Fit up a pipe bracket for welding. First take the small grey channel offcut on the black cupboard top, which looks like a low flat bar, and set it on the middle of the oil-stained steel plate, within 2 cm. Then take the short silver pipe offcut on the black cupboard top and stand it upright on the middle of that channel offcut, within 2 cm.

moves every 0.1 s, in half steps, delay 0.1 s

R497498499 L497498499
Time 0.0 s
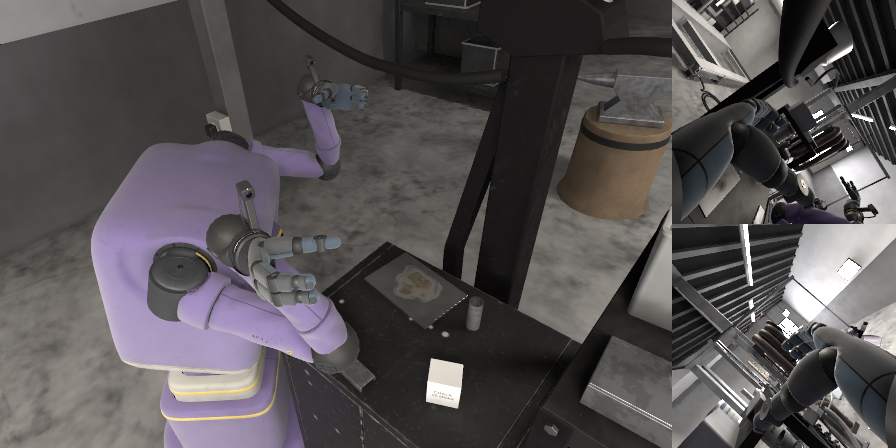C538 R491588348596485478475482405082t517489604i526592607m507592607e488667377 L496600492490486402401494511083t517511604i526408607m507408607e478678555

R497496499
R497492502e503498517 L498498501
R497486502e503492530
R494482501e500490532 Le483506498
R496480500e498488529 L498500501e480506497
R496476500e496486530 Le478506498
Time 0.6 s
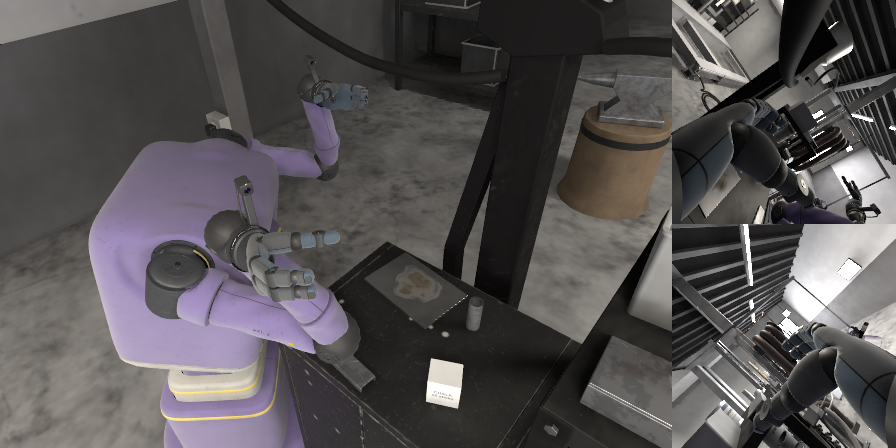C538 R491585348596485478476482405082t517489604i526592607m507592607e489664382 L496600492490486402401494511083t517511604i526408607m507408607e476678555

R497472499e493482529 Le474504499
R496468500e491478528 Le469502497
R496464500e489476529 Le466502496
R497462499e489472529 L497500499e463500496
R498460501e488470527 Le460498495
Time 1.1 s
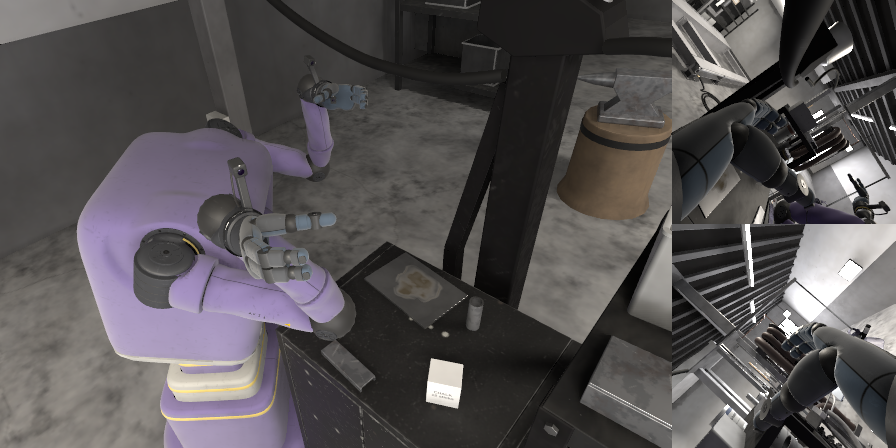C538 R490577348596485478475482405082t517489604i526592607m507592607e487656389 L496600492490486402401494511083t517511604i526408607m507408607e468678554

R498458501e486468528 Le459496496
R497456499e486466528 Le457494497
R497456499e487464526 Le456492495
R497456499e487462526 Le458490494
R498456501e487462526 Le458490494
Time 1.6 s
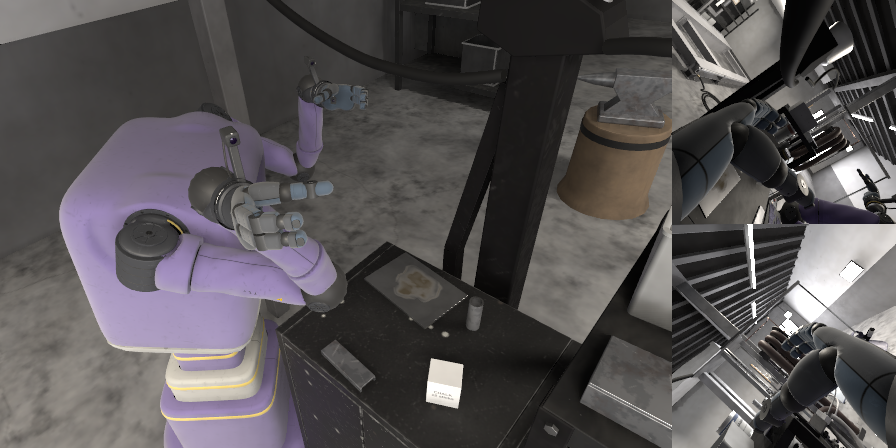C538 R490566348596485478476482405082t517489604i526592607m507592607e484645396 L496600492490486402401494511083t517511604i526408607m507408607e457677553

R498456501e488462523 Le459486496
R498454501e488462523 Le459484496
R498456501e488462523 Le460484495
R497460499e488464523 Le462482494
R497464499e487468521 Le462480494
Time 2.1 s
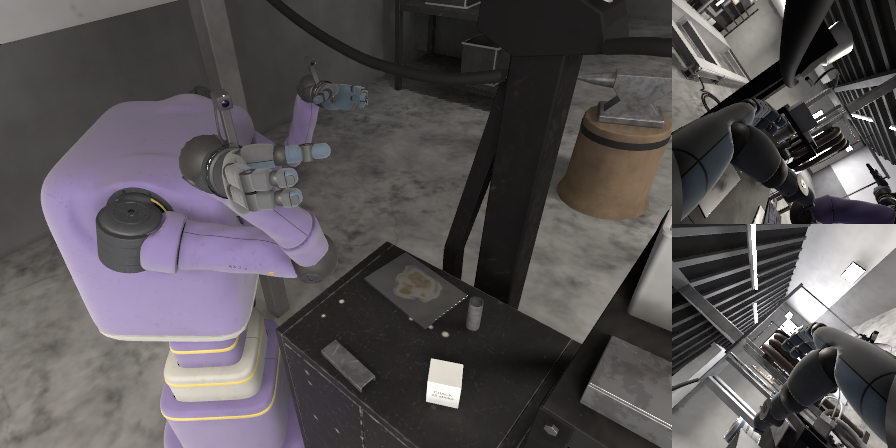C538 R491554348596485478476482405082t517489604i526592607m507592607e481633402 L496600492490485402401494511083t517511604i526408607m507408607e445673552

R498466501e487470521 Le468480495
R497468499e490470519 Le472482495
R499472498e492472518 Le477484497
R499476498e494476517 L498496501e483486498
R498480501e494480517 L497496499e487488498
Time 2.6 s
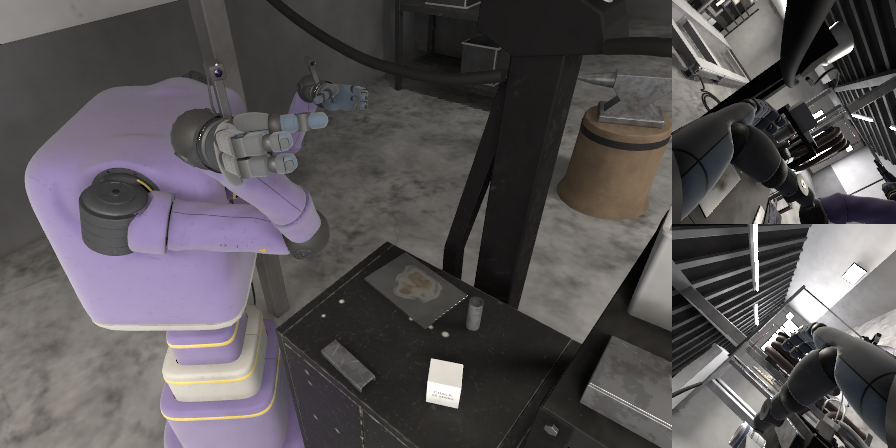C538 R491545348596485478475482405082t517489604i526592607m507592607e478623407 L496600492490485402401494511083t517511604i526408607m507408607e436668551

R498482501e495482516 Le491490496
R497486499e497486515 L497496499
R497492499e498492513
R497496499e499498510
hold
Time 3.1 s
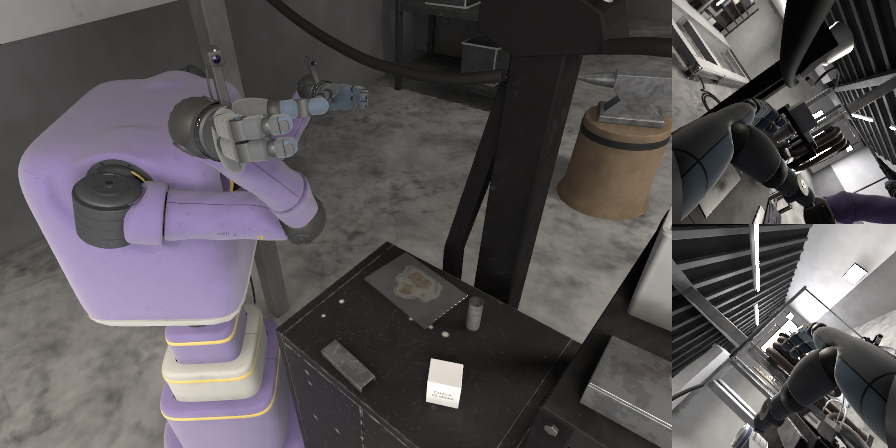C538 R491542348596485478476482405082t517489604i526592607m507592607e477619411 L496600492490485402401494511083t517511604i526408607m507408607e433666550

hold
R497498499t500501500i500499500m500499500
R501508502495498503500t500511501i500488500m500488500e496524481
R508522502489496509500e492550457
R515538503482494513500t500508501i500488500m500488500e481574437
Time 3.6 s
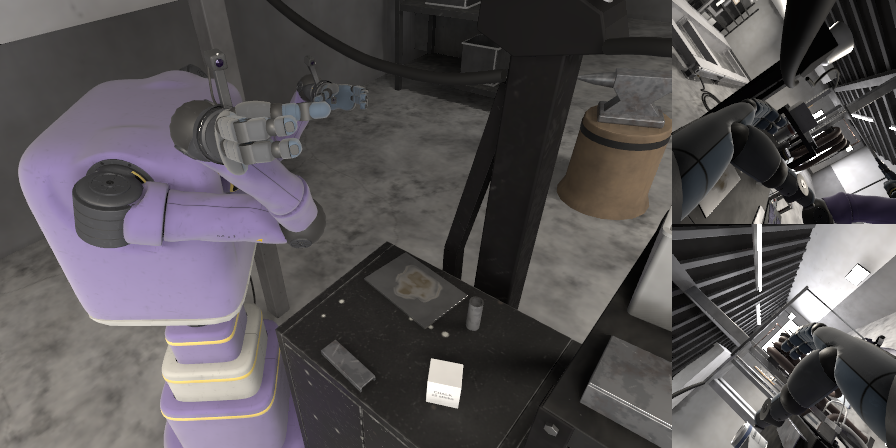C538 R492544348597486479477479405076t517494605i526586607m507586607e477620410 L496600492490485402401494511083t517511604i526408607m507408607e433666550

R521550504478492517500t500506500i500496500m500496500e468590422
R524558505474490519500t500502500i500500499m500501500e454596414
R526562506472490520500t500511501i500495500m500498500e438594411
R527562508472490520500t500503500i500497500m500497500e428584412
R528562509472488520500t500510500i500492500m500496500e426570429
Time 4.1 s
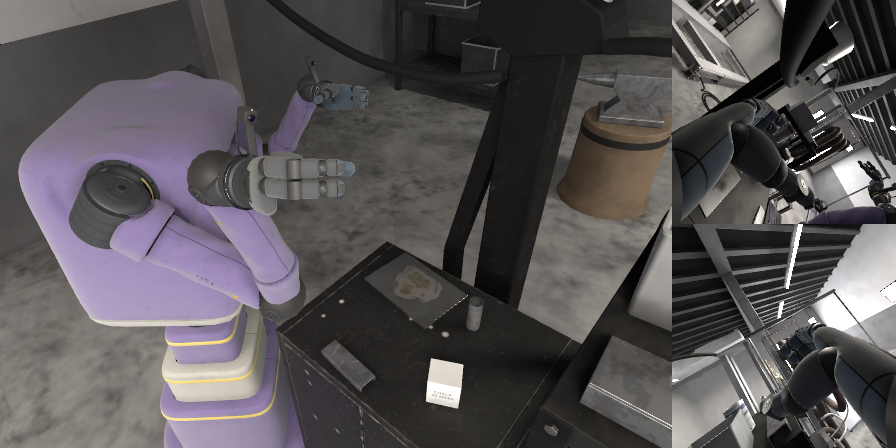C538 R500560350599500489490454412058t517505606i526579607m507579607e466644389 L496600492490486402401494511083t517511604i526408607m507408607e433666550

R526562510472488520500t500498500i500499500m500499500e431558454
R525564511471490521500t500497500e438550480
R522564511471490521500e439544486
R520564512473490522500
R519564513473490522500
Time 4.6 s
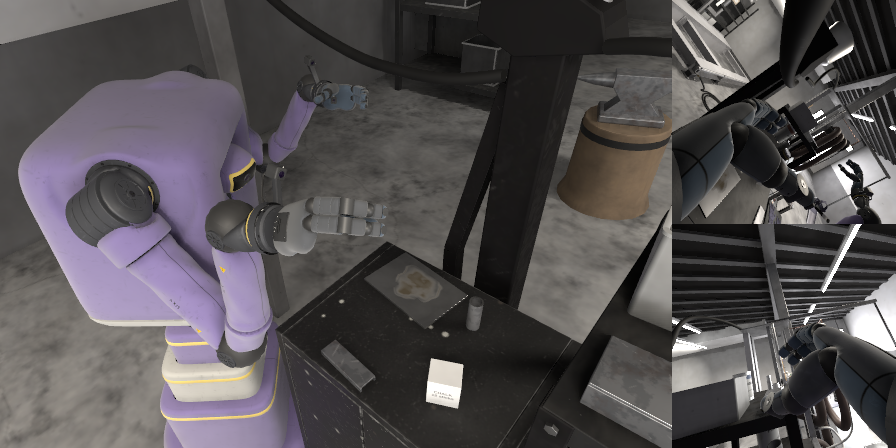C538 R508579353598518496510432428056t517504606i526576607m507576607e447660377 L496600492490486402401494511083t517511604i526408607m507408607e433666550

R518566515471490521500
R516564516472488520500
R513564515472488520500
R512566516471490521500
R509568520471490521500
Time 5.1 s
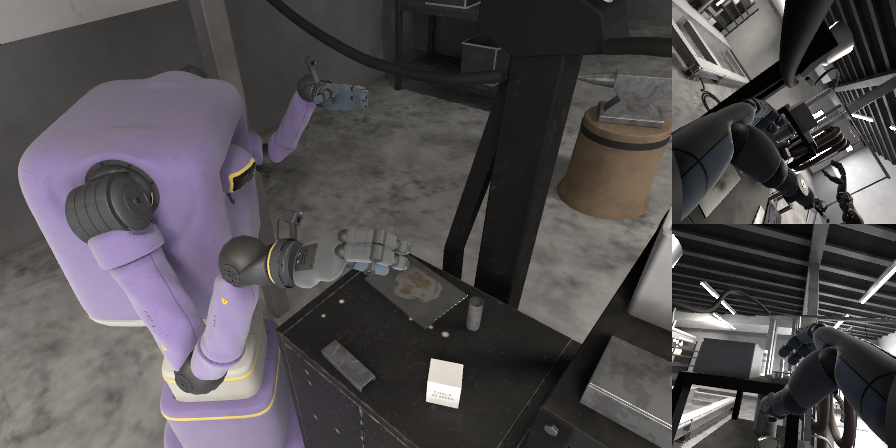C538 R513599357593537498531419450057t517504606i526576607m507576607e430667369 L496600492490486402401494511083t517511604i526408607m507408607e433666550

R507566521473490522500
R505566520473490522500
R501566522472490520500
R498566524472490520500
R494564526472488523500e458486466
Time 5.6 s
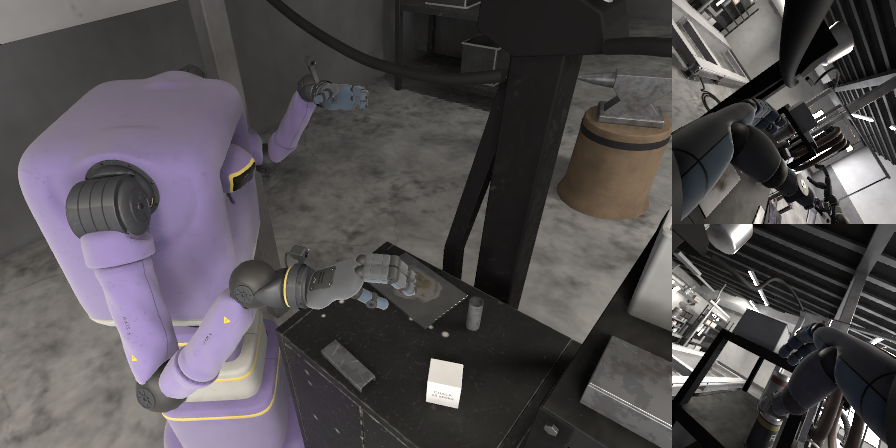C538 R515619363584554494551417477057t517504606i526576607m507576607e415668361 L496600492490486402401494511083t517511604i526408607m507408607e433666550

R491564525472488523500e463484466
R489564525472490520500e466486473
R486566528472490520500
R483562530472490520500
R480560530471490521500
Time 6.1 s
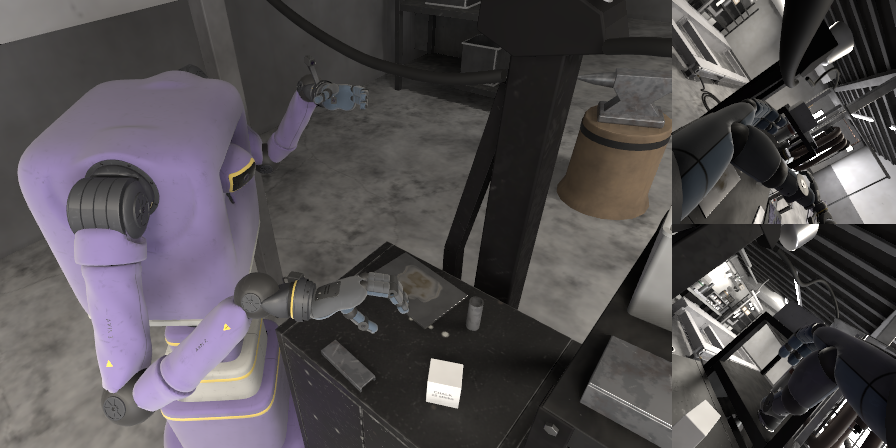C538 R512638370572567485568427505057t517504606i526576607m507576607e404665354 L496600492490486402401494511083t517511604i526408607m507408607e433666550

R475560530472490523500
R474560531473490522500
R470560533473490522500
R469558534471490521500
R466556533471488521500
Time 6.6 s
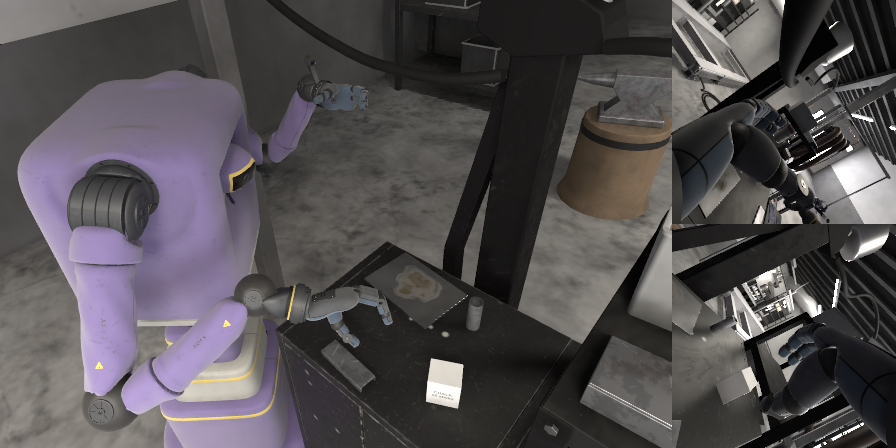C538 R505656378560575471580448529057t517504606i526576607m507576607e399662351 L496600492490486402401494511083t517511604i526408607m507408607e433666550

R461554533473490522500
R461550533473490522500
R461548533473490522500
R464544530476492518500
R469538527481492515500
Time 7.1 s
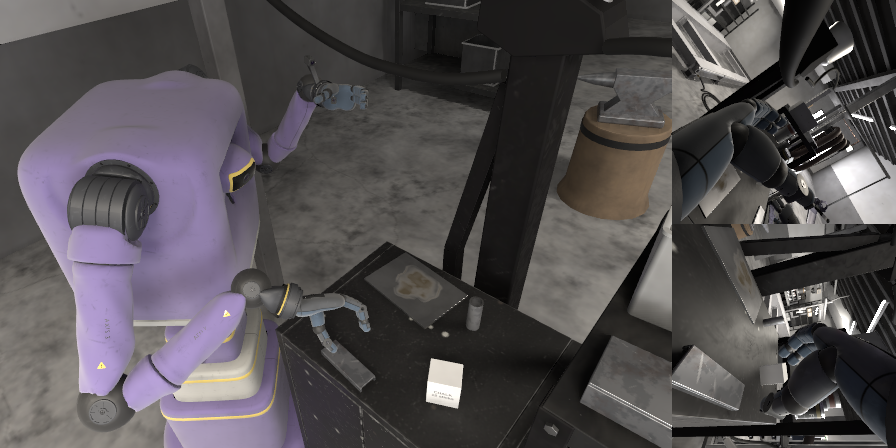C538 R495671387548576456584475548057t517504606i526576607m507576607e397662350 L496600492490486402401494511083t517511604i526408607m507408607e433666550

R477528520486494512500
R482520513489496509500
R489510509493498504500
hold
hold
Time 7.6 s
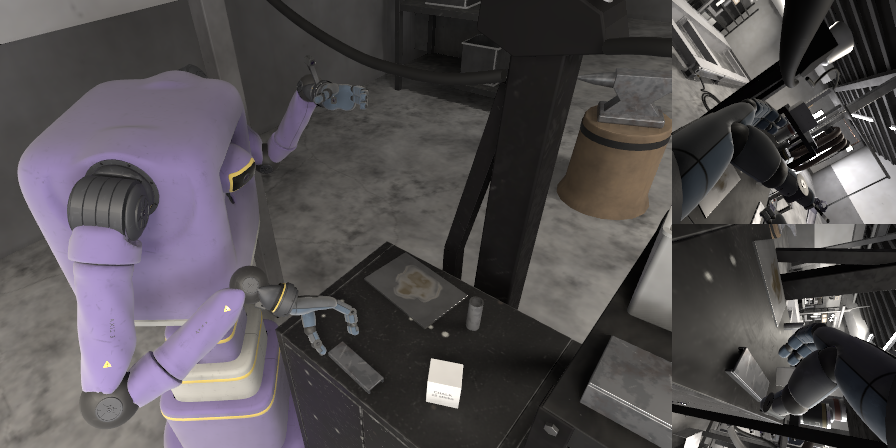C538 R490677390544574449584487553057t517504606i526576607m507576607e397663352 L496600492490486402401494511083t517511604i526408607m507408607e433666550

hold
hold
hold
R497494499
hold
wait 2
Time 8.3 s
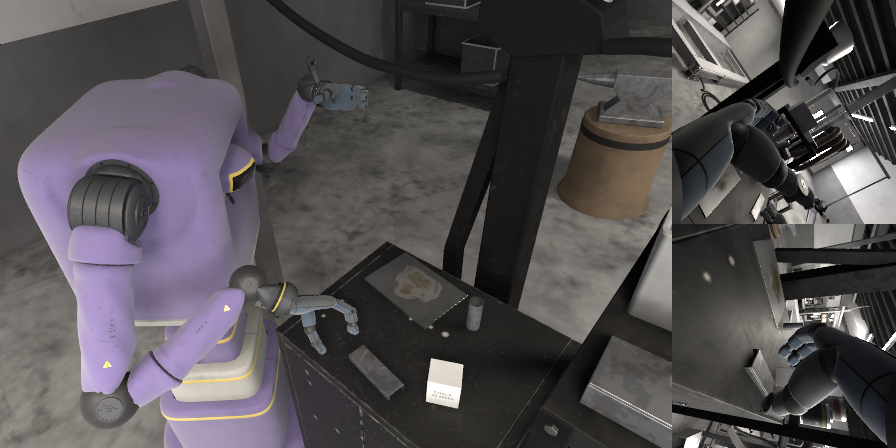C538 R490677390544574449584487553057t517504606i526576607m507576607e397663352 L496600492490486402401494511083t517511604i526408607m507408607e433666550

R512498498
R530498492500502500500
R551500485500504500500
R562506479500504500500
R558522477500504500500
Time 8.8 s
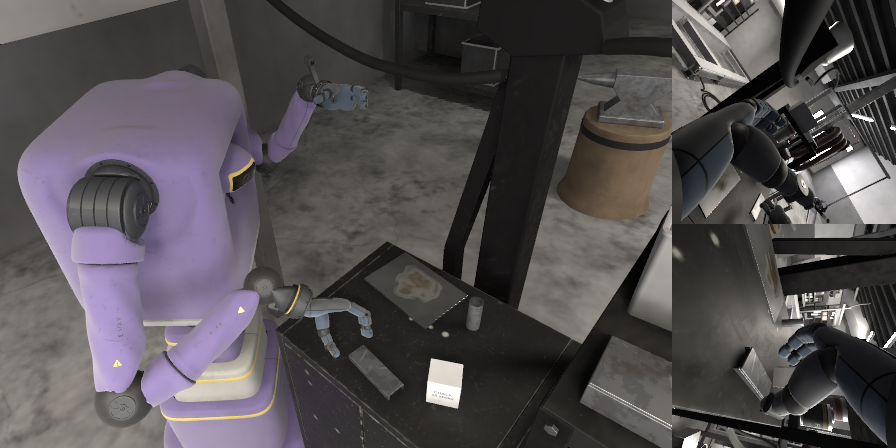C538 R499677388543574448585487551057t517504606i526576607m507576607e402664353 L496600492490486402401494511083t517511604i526408607m507408607e433666550

R546538476500504500500
R529546479500502500500
R514544485
R506534490
R503522494500500500500
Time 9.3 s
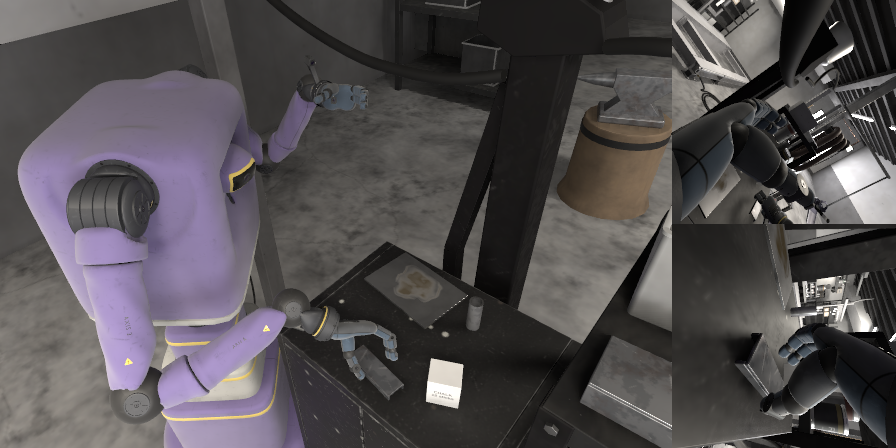C538 R508688382541575447586488549057t517504606i526576607m507576607e407665355 L496600492490486402401494511083t517511604i526408607m507408607e433666550

R500510496
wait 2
Rt503500500
R499502498t503505500i500494500m500494500
Rt502511500i500488500m500488500
Rt502512500i500488500m500488500
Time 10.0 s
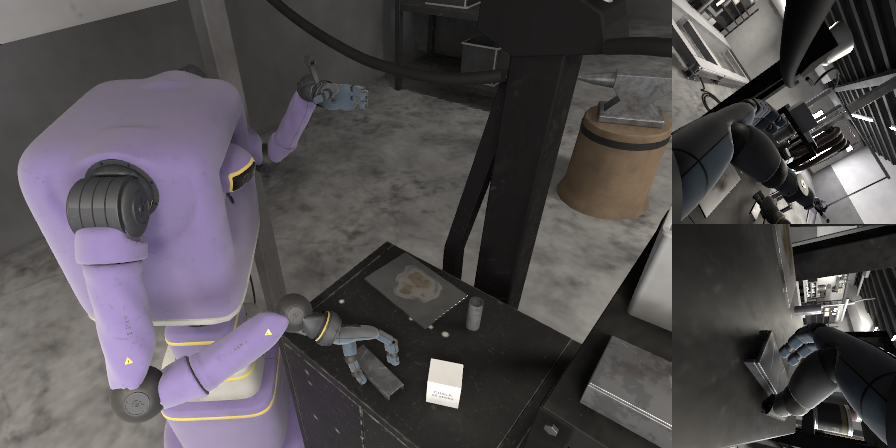C538 R509690382541574447586488549056t515504606i526576607m507576607e407665355 L496600492490486402401494511083t517511604i526408607m507408607e433666550

Rt502512500i500488500m500488500
Rt502502500i500498499m500499499
Rt502509499i500494498m500498499
Rt502518497i500488496m500495498
Rt503521495i500485495m500493498
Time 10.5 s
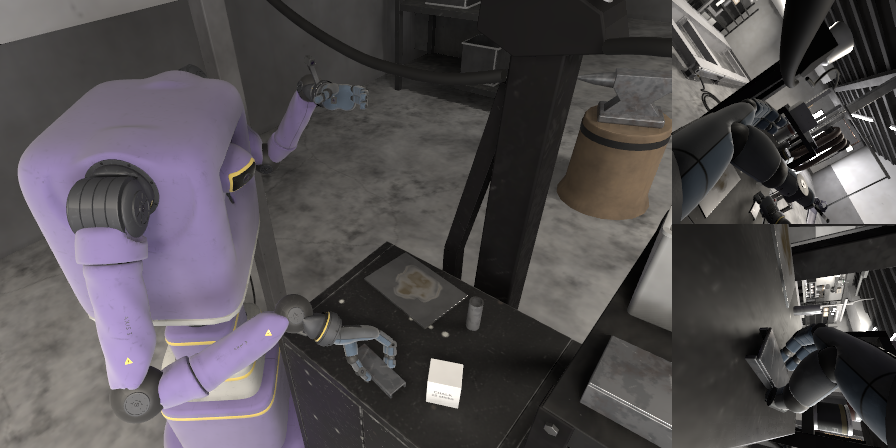C538 R509690382541574447586487549035t516514605i526565606m507565606e407665355 L496600492490486402401494511083t517511604i526408607m507408607e433666550

Rt503522494i500482495m500491498
R495500498t503522494i500480494m500489498
R496496500i500481495
R498480501
R501462506
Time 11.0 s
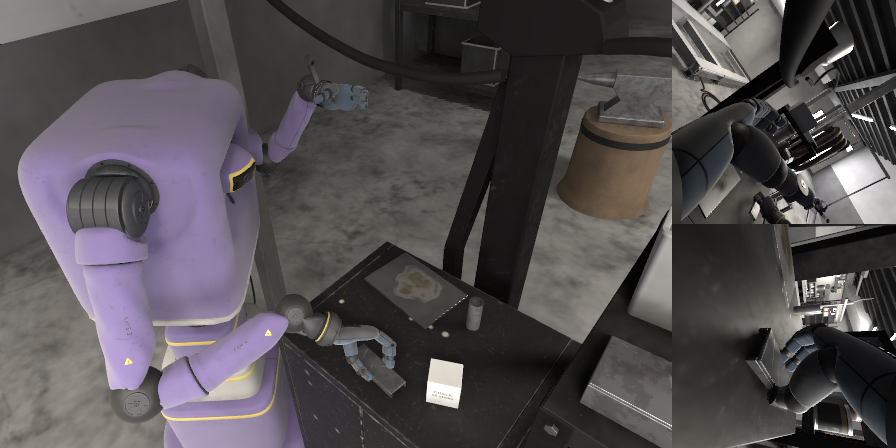C538 R509690382541575448586487549032t514516605i526564606m507563606e407665355 L496600492490486402401494511083t517511604i526408607m507408607e433666550

R513450532500496500500t505521495i500484495
R524450562500490500500t505524494i500483494
R533462583500488500500
R539478593500488500500
R540490595500486500500
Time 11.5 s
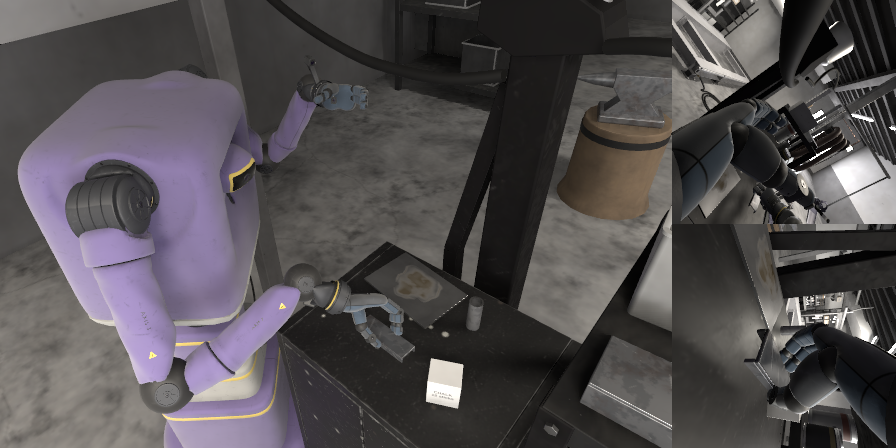C538 R515680396544575450583488555032t514515605i526563606m507563606e417667360 L496600492490486402401494511083t517511604i526408607m507408607e433666550

R538494596499486498500
R538496596501488497500
R538496596502486499500
R536498592500486500500
R535504586500488500500
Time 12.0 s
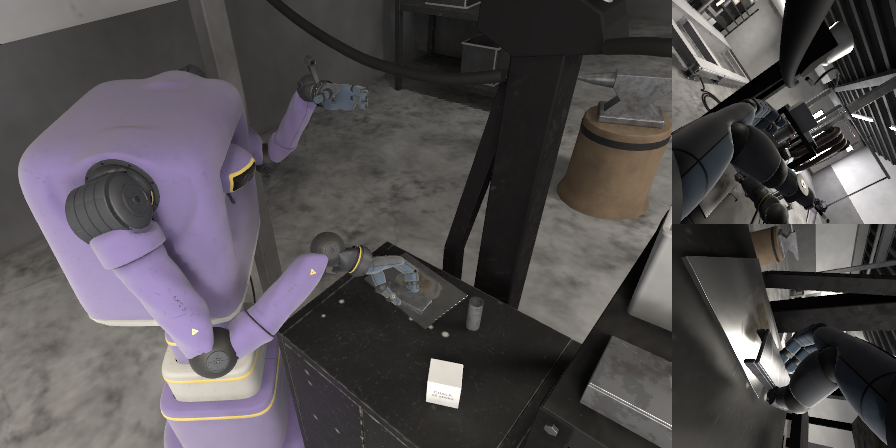C538 R527679423550574456575488565032t514515605i526563606m507563606e433669378 L496600492490486402401494511083t517511604i526408607m507408607e433666550

R529510571502490499500e540488539
R520514555502494499500e538482518
R510520531t506524494e523488508
R502520512e506498506
R497512504e499502503
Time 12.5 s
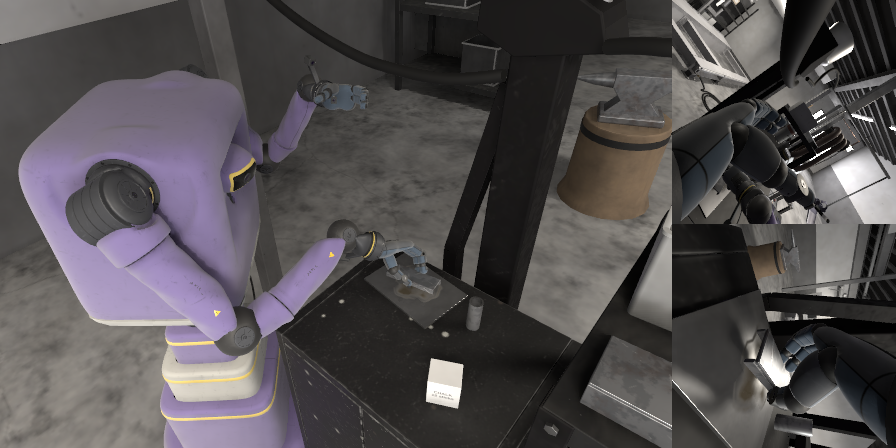C538 R533684438553574459571488569032t514515605i526563606m507563606e442666387 L496600492490485402401494511083t517511604i526408607m507408607e433666550

R497502499500498500500
hold
hold
hold
R498500497506500499500
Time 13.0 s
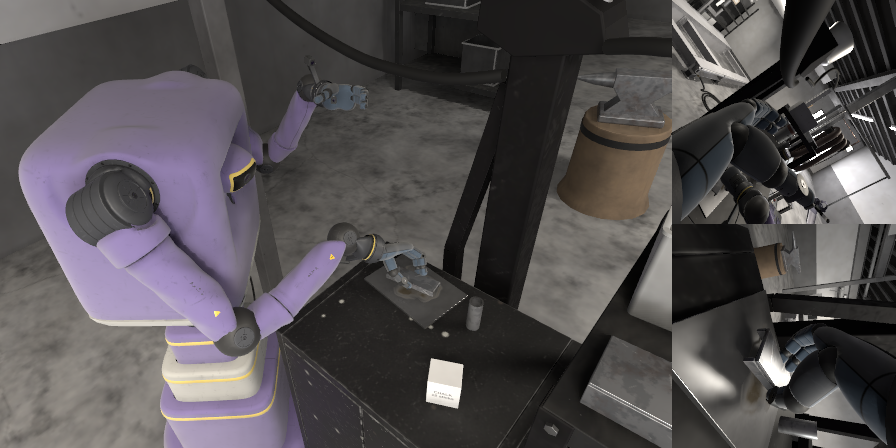C538 R533686438553574459570488570032t515515605i526563606m507563606e442667387 L496600492490486402401494511083t517511604i526408607m507408607e433666550

R498504497511500499500
R497506495512500500500
R497506495509500500500
R498506497
R497508499
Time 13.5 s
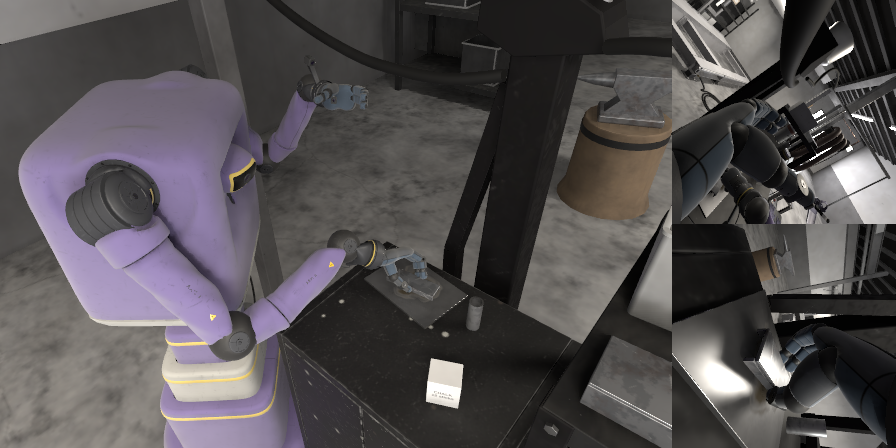C538 R533688437554577466570482569032t515515605i526563606m507563606e440667386 L496600492490486402401494511083t517511604i526408607m507408607e433666550

R498508501
R497496499
Rt509524494
hold
hold
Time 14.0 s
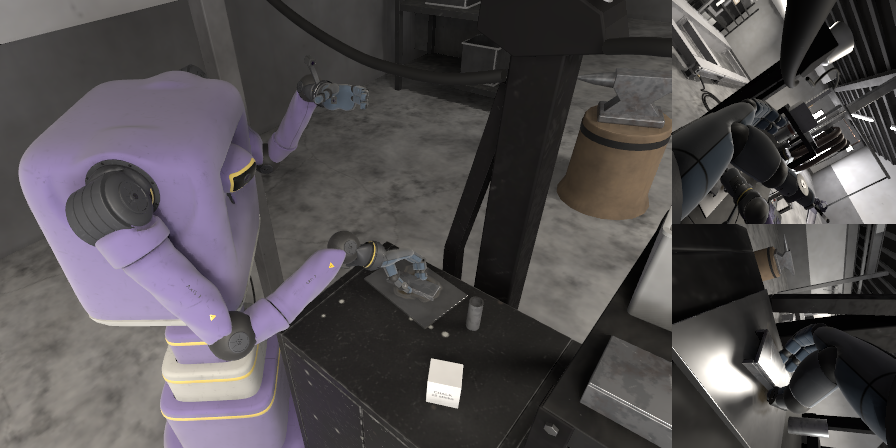C538 R533688437554577465570482569032t514515605i526563606m507563606e440668386 L496600492490485402401494511083t517511604i526408607m507408607e433666550

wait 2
R498496501t506519496i500487496m500493498
Rt502506499i500496499m500498499
Rt500499500i500501500m500501500
Rt500497500i500503500m500503500
Rt500495500i500505500m500505500
Rt501488500i500514500m500512500
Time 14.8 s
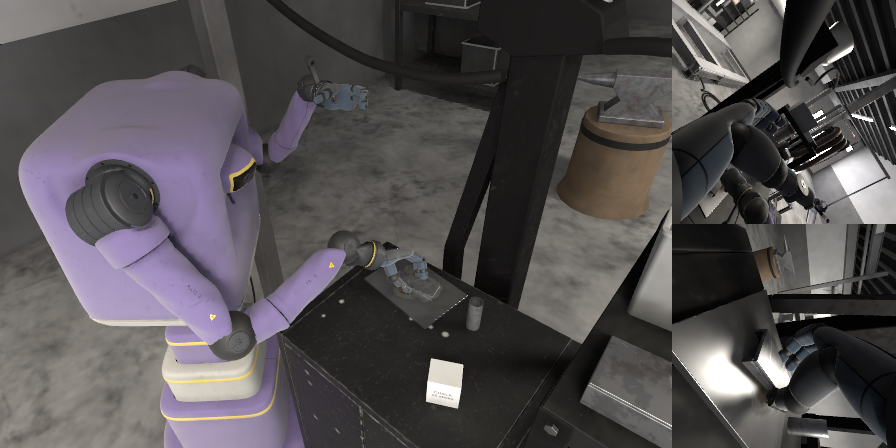C538 R534688437554577465570482569036t514513605i526565606m507565606e440668386 L496600492490485402401494511083t517511604i526408607m507408607e433666550

R497494499t502490500i500512500
R497482499t502493500i500508500
R496466500t502498500
R498446497495494498500t501501500
R503432489487488498500
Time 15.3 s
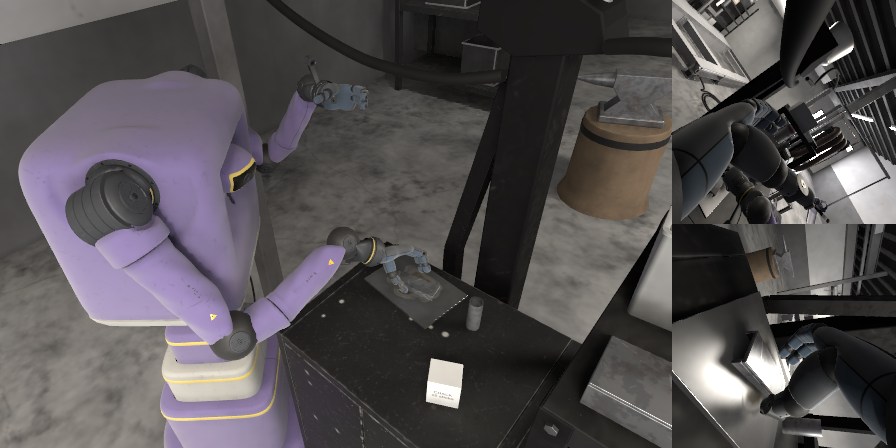C538 R533685437554577466570482569058t516503605i526576606m507576606e441667386 L496600492490485402401494511083t517511604i526408607m507408607e433666550

R519432469485484497500
R535446448482482496500
R545464438481482495500
R547482437484482495500
R543490441485484497500
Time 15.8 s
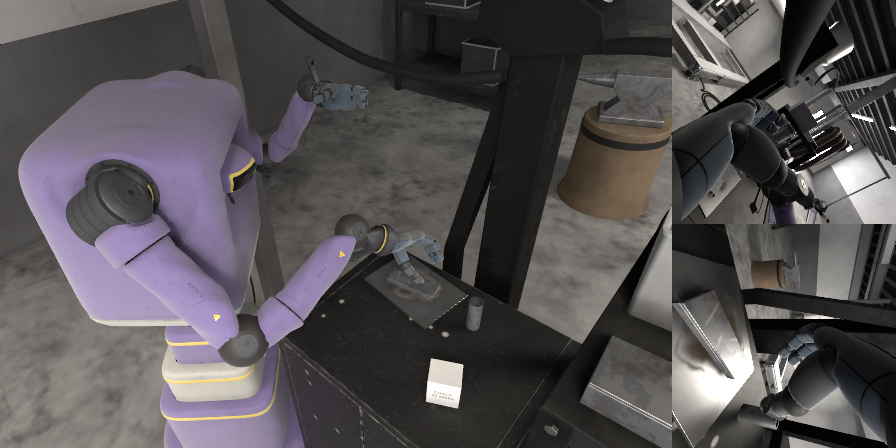C538 R540670427561570463559491580057t517504605i526577606m507577606e449658375 L496600492490485402401494511083t517511604i526408607m507408607e433666550

R536492450486486496500
R529494461491490496500
R519494473495492498500
R508496486496496500500
R502496495
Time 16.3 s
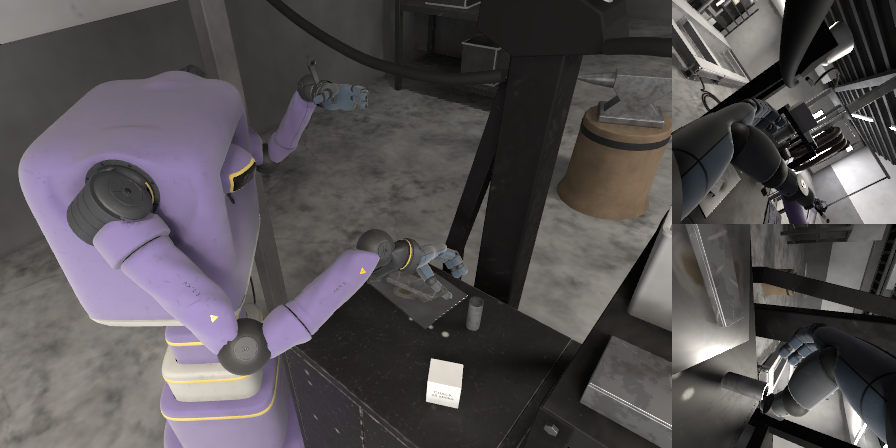C538 R550668415567564463549499587057t517504605i526577606m507577606e453651367 L496600492490486402401494511083t517511604i526408607m507408607e433666550

hold
hold
R505508497t500501500
R512520493t500508500i500495500m500497500
R521532488t500504500i500496500m500496500
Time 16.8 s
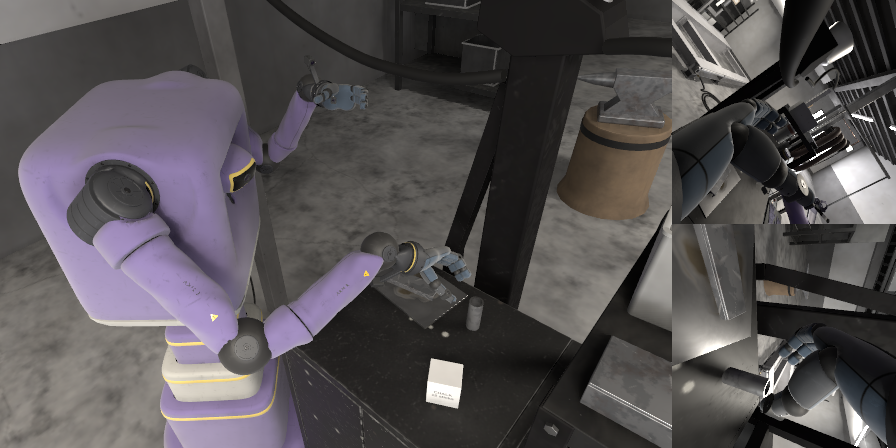C538 R552670414567564462549500587057t517504605i526577606m507577606e453650367 L496600492490486402401494511083t517511604i526408607m507408607e433666550

R525540484t500510500i500493500m500496500
R525538484501498497500t500499500i500499500m500499500
R522532486
R515524489
R509514492t500498500
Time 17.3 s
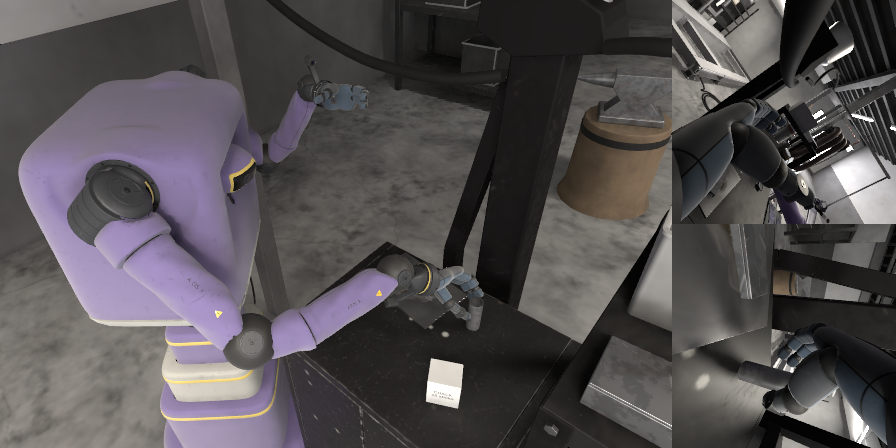C538 R559680410568563463548499588048t517509605i526573606m507573606e455650369 L496600492490486402401494511083t517511604i526408607m507408607e433666550

R503506498
R500500500
hold
R497496499
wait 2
Rt500512500i500488500m500488500
hold
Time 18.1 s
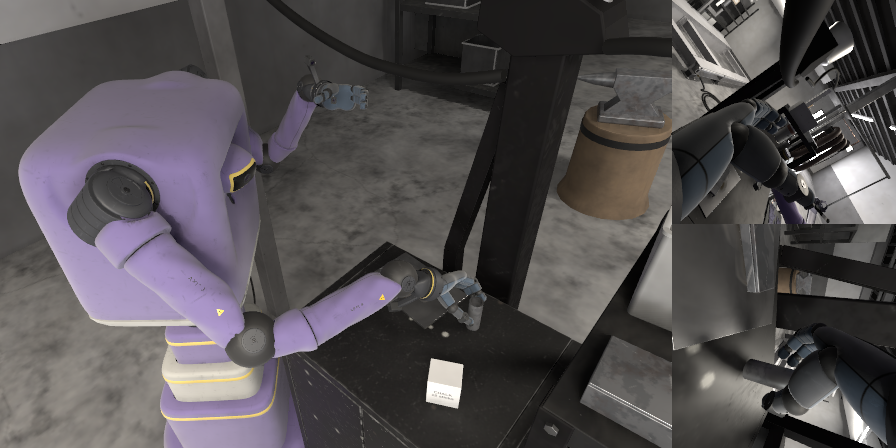C538 R560682409568563463548499588050t517508606i526573606m507573606e455650370 L496600492490486402401494511083t517511604i526408607m507408607e433666550

Rt500512500i500488500m500488500
Rt500510500i500489500m500489500
Rt500501500i500495500m500495500
Rt500496500i500495500m500500499
Rt500503499i500498499m500499499
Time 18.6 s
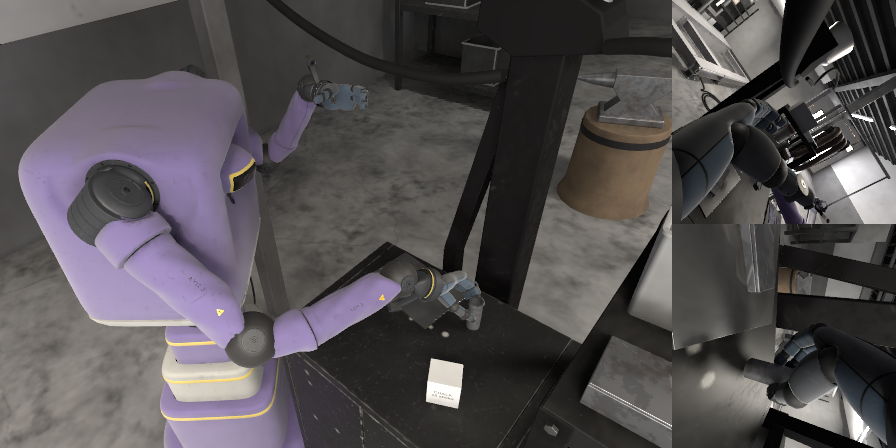C538 R560682409568563463548499588023t517519606i526558607m507558607e455650370 L496600492490486402401494511083t517511604i526408607m507408607e433666550

Rt501509498i500495498m500498499
Rt501514497i500492497m500496498
hold
R498488501i500491497m500494499
R498472501t501512498m500495499
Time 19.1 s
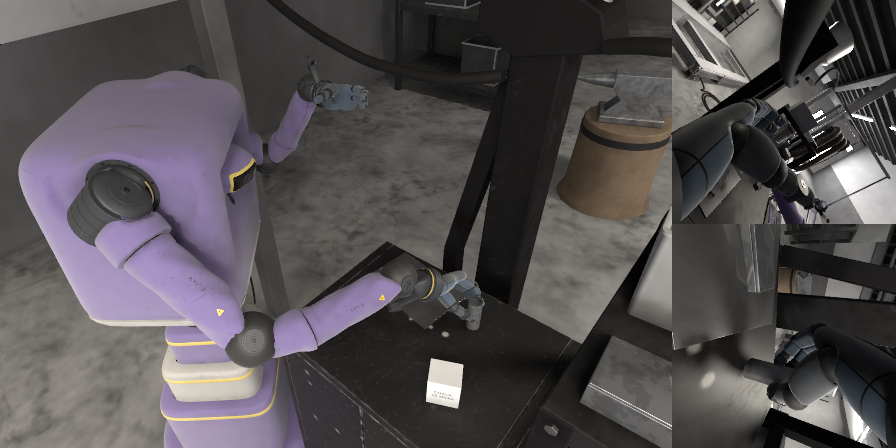C538 R560682409568563463548499588021t517520605i526557606m507557606e455650370 L496600492490486402401494511083t517511604i526408607m507408607e433666550

R491454508501500502500
R479440519
R463442537502500503500
R448456554503500505500
R438474565503500505500
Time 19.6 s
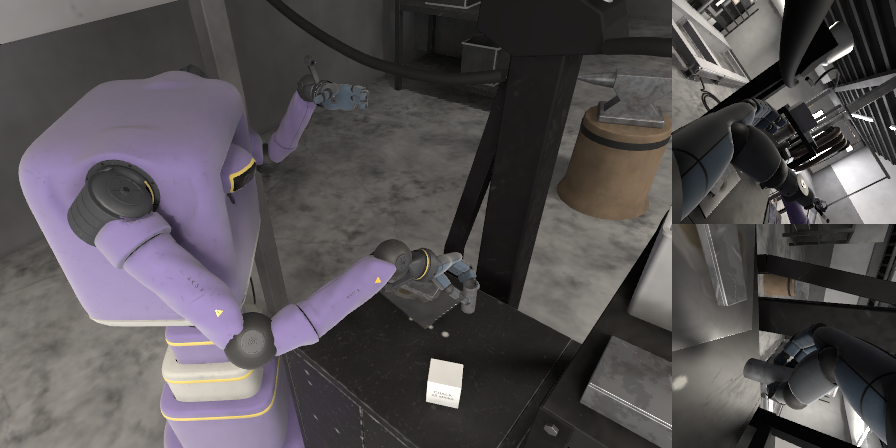C538 R556670413567565464548500588021t517520606i526557606m507557606e456649368 L496600492490486402401494511083t517511604i526408607m507408607e433666550

R434488567503500505500
R436496566
R440500561502500503500
R448506554502500503500
R457510542500500504500t499512497
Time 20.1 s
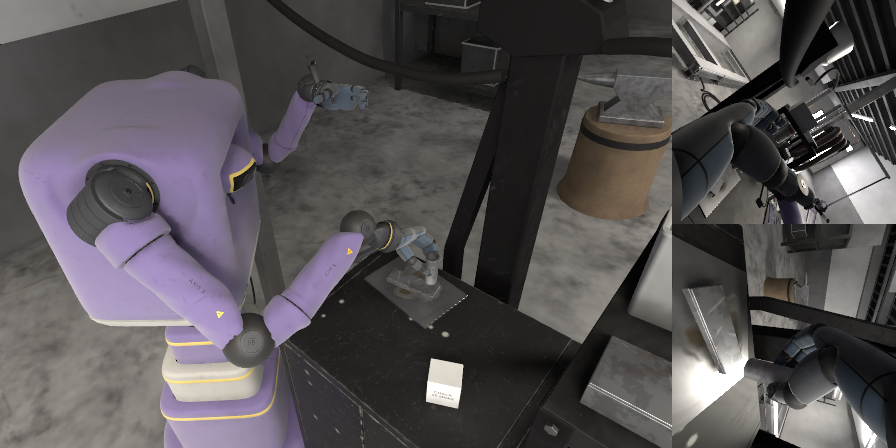C538 R539668431564568466548499588021t517520606i526557606m507557606e452655373 L496600492490486402401494511083t517511604i526408607m507408607e433666550

R470516528
R485518513
R492514507
R497506502
hold
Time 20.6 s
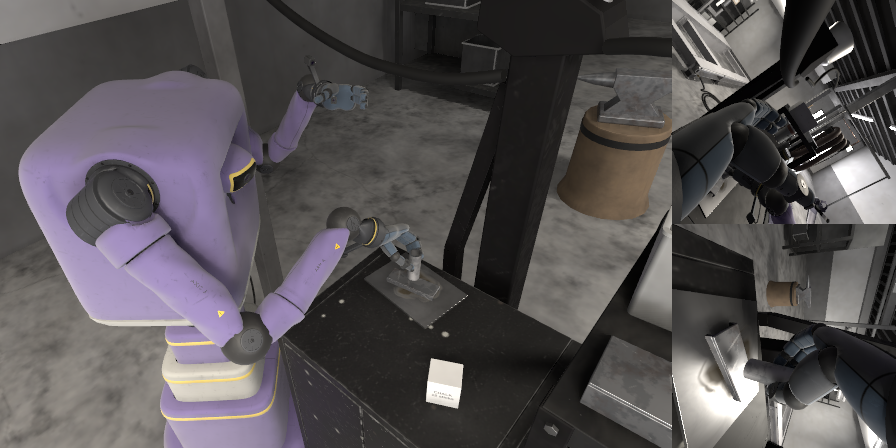C538 R532673438563570466548500588021t517520606i526557606m507557606e450658377 L496600492490485402401494511083t517511604i526408607m507408607e433666550

hold
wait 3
R497500499
R497506499499500498500
R497510499497500499500
R497508499497500499500
